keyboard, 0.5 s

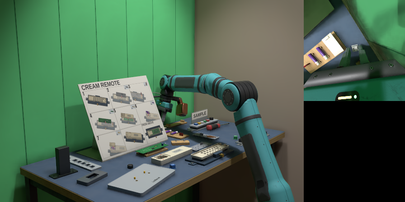R 38 481 1926, -23 97 -12, -44 0 90, 24. Camera 514, 0 18 98, 100 1 0

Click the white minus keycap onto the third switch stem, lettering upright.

> a1 f8
